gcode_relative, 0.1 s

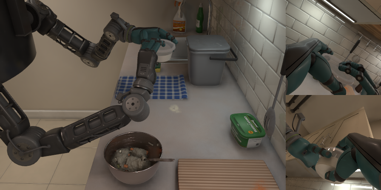R 589 -76 310, 42 91 5, -9 -1 100, 42, tips 15 15 125, 20 73 125, 4 71 125, -13 70 122. L 604 -63 317, 40 -86 -32, -92 -35 -20, 90, tips 15 8 124, 21 -102 125, 4 -91 126, -12 -90 122. Camera 597 -909 623, -6 86 -50, 100 5 -3

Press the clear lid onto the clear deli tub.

T1 G91 G1 X0.0 Y0.0 Z0.0 A0.0 B0.0 C0.0 S30.0
T1 M100 (thumb) 0.0 -19.0 3.0
T1 M100 (index) 0.0 10.0 2.0
T1 M100 (middle) -1.9 7.0 2.0
T1 M100 (ring) 0.4 2.1 -0.5
T2 G91 G1 X0.0 Y0.0 Z0.0 A0.0 B0.0 C0.0 S75.4
